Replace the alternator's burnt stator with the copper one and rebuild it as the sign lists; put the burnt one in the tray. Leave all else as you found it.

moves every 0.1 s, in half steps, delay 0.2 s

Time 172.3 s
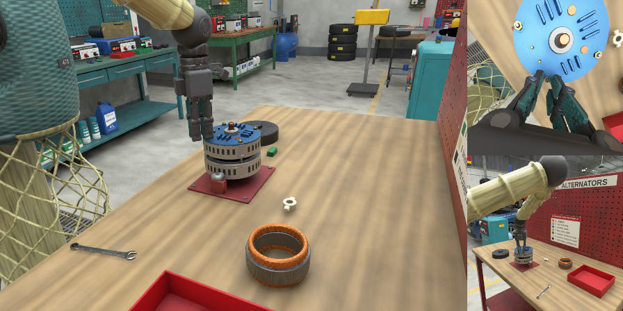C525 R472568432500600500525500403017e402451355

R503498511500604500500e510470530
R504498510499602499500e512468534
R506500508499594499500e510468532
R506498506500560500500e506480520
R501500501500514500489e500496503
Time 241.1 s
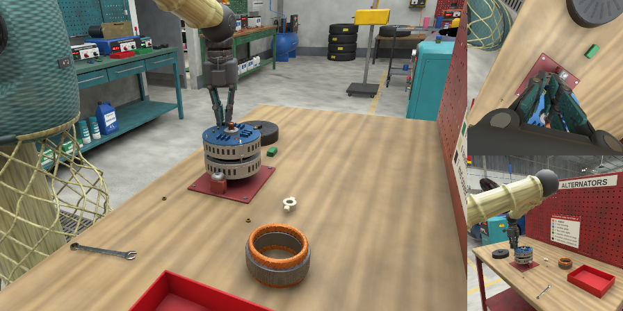C525 R485568456501600500600499497009e421461367

R490500496500396500500e493522482
R491500494500398500500e494524483
R493500493499398501500e494518486
R496500493499418501500e496514490
R497500497499458501500
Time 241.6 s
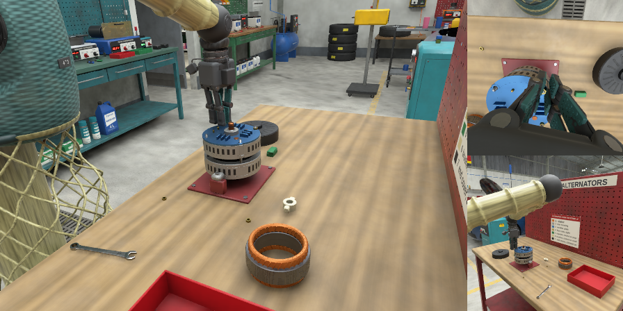C525 R483568455501600501551499586009e419468362

hold
hold
R500500506500542500510
R503500508500582500508e506486511
R504500510500602500500e507486513
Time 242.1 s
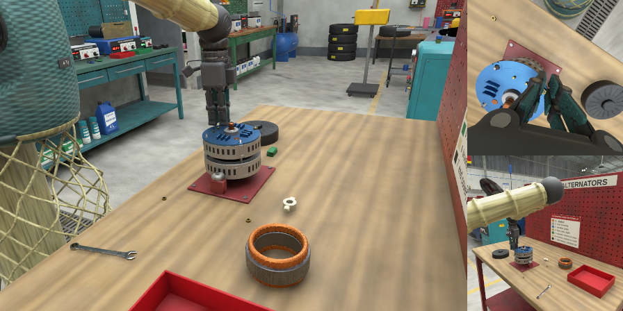C525 R482568454500600500528500596009e419468362

R509500508501604499500e506484514
R510500507501604499500e506480517
R509498506500604500500e506480517
R509498503500604500500e506480517
R510500501500604500500e505478515
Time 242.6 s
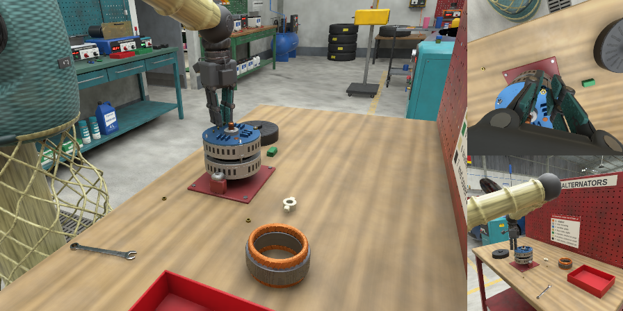C525 R484568456500600501591499542017e421464365

R511500500500602500500e503476517
R508500497500602500500e502478516
R507498496499592499500e500480511
R504498499499554499500
R501500501500508500489
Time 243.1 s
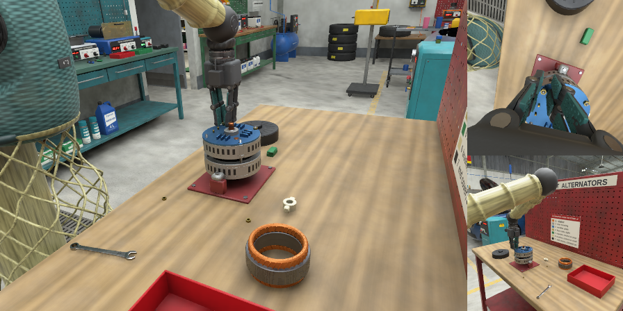C525 R487568456500600500582500442017e422457370

R497500503500456500500
R492500503500418500500e497520486
R487500504500400500500e495524482
R489500503500396500500e497524483
R489500500500396503500e497524483
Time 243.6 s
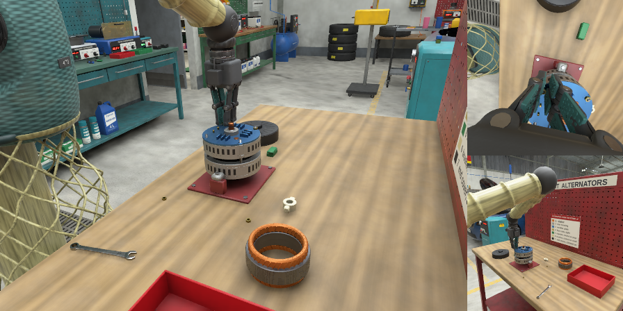C525 R487568456501600500590499457009e422459369

R487500499500396503500e495524482
R489500497500396500500e494522483
R490500496500396500500e494520483
R491500494499398501500e494520483
R493500493499400501500e494518486
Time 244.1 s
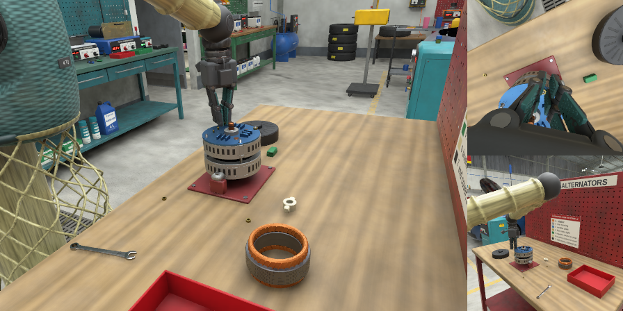C525 R484568456501600501581499559009e420466363

R496500493500412503500e496514490
R497500497500448503500e497510492
R499500501500496500508
R500500506500548500500
R504500510500584500500e506488511
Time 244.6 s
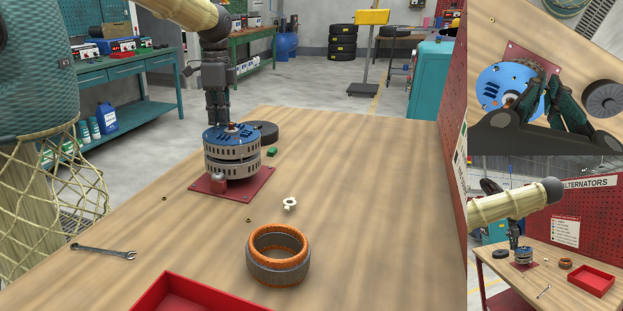C525 R482568454500600501525500597009e419469361

R507498510500600500500e507486515
R507500507500604500500e507484515
R509498506500604500500e506478517
R509498506500604500500e506478517
R510500504499604499500e506480517
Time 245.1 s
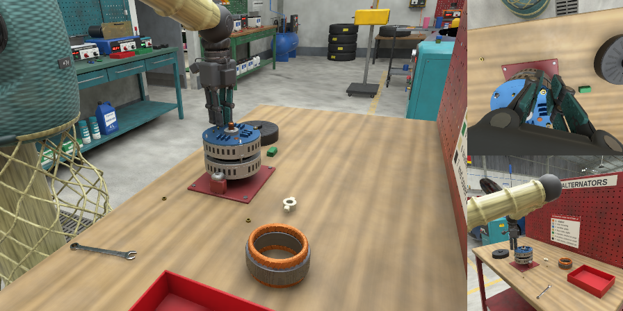C525 R484568456500600501583500556017e420465364

R511500500499604499500e505478515
R510500498500604500500e503476517
R508498497501602499500e500478514
R507498496500586500500e500482511
R504498499500546500500e500490506
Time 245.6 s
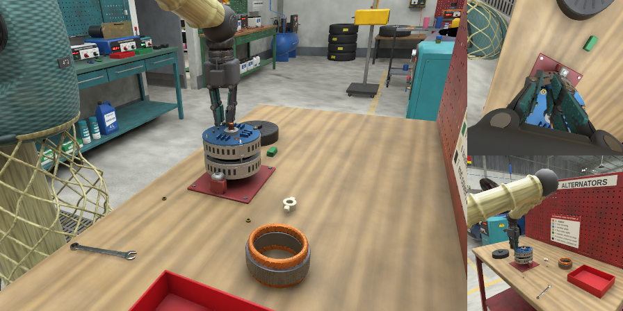C525 R486568456500600500593500463017e422459369

R499500501500498500489
R494500503500448500500e498514490
R492500506500412500500
R489500506500398500500e498522484
R489500503500396500500e497524483
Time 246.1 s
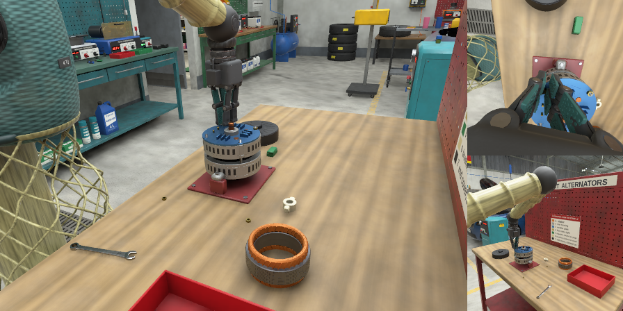C525 R487568456500600500587500451009e421459369

R487500502499396501500e495524482
R487500499499394501500e495524482
R489500497500396503500e494520483
R490500496500396503500e494520483
R491500494500398500500e493518485
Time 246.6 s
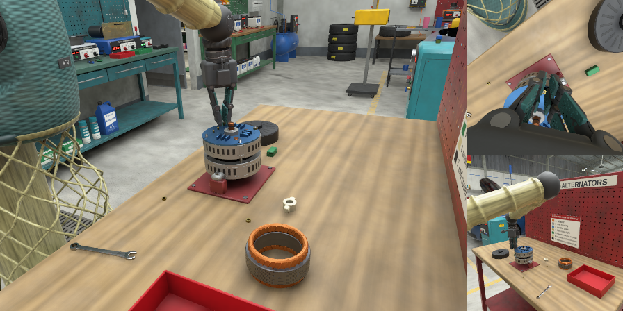C525 R484568456501600500589499545009e420465364

R493500493500400500500e493518485
R494500494500418503500e496518487
R497500497500458503500
hold
hold
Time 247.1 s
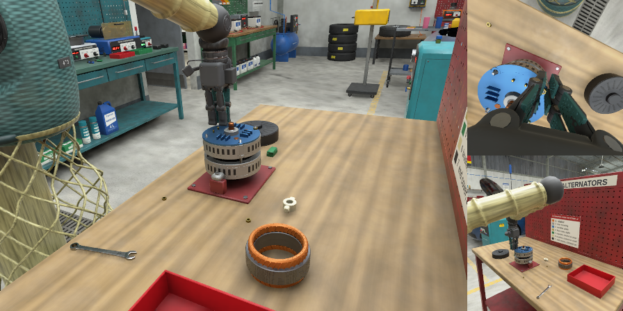C525 R483568454500600501526499597009e419469361

R500500506500542500508
R502500510500584500500e507484515
R506498511500600500500e507484515
R509498508500602500500e506484514
R509498506500604500500e507484515
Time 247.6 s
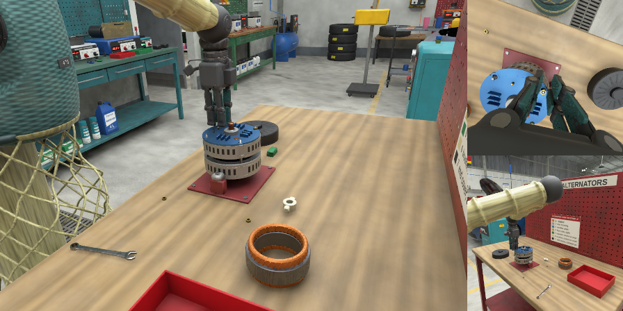C525 R483568455500600501560500580017e420466363

R509500506500604500500e506478517
R510500504500604500500e506478517
R510500501499606499500e505480515
R510498498499604499500e502480513
R510500496500602500500e500478514
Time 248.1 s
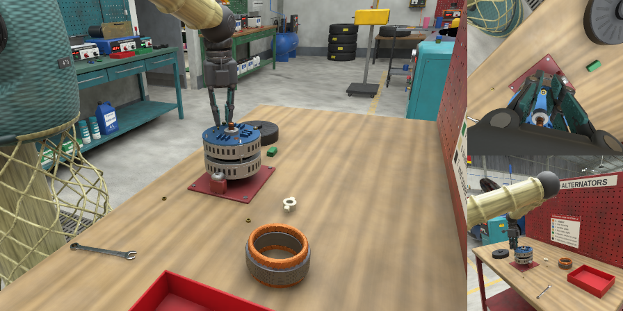C525 R485568456500600500600500496017e421461367

R510498496501592499500e500478514
R504498499500554500500e499484507
R499498501500510500489
R494500503500458500500e500512492
R493500504500418500500
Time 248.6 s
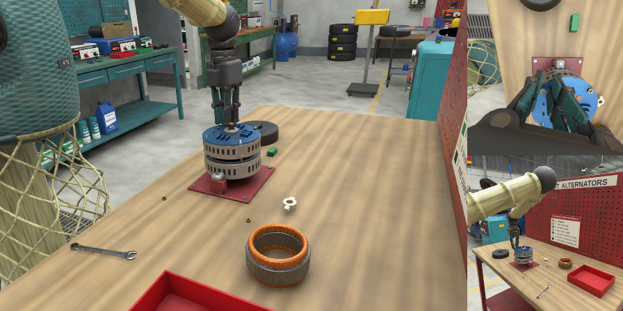C525 R487567456500600500573500431017e422457370

R489500506500398500500e498524484
R487500504500394500500e497526483
R487500502499396501500e497526483
R489500500499396501500e497524483
R489500497500396503500e494520483
